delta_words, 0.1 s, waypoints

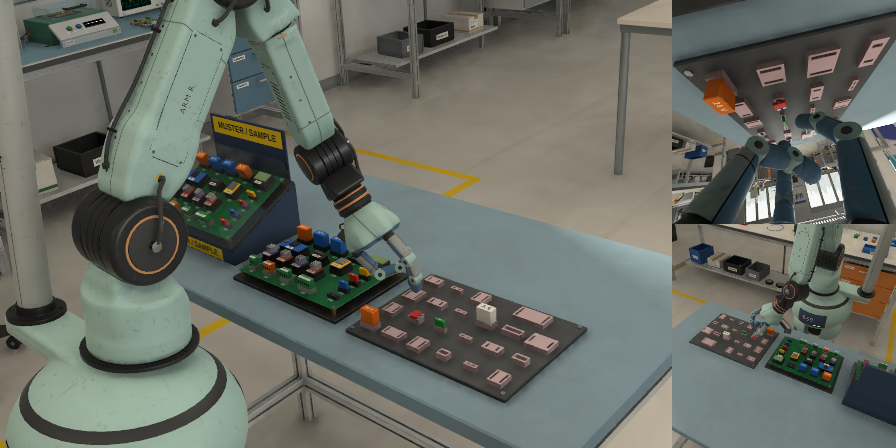R 53 678 1180, 46 83 -31, 89 -43 18, 34, tips 0 28 103, 20 12 145, -20 12 146. Base. Camera 740, -4 43 90, 100 9 0

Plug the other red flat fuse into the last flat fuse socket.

R left 1 down 1 tipaway 7 cw 16 tipright 10 open 1t500500500i500500500m499500501 B500500500
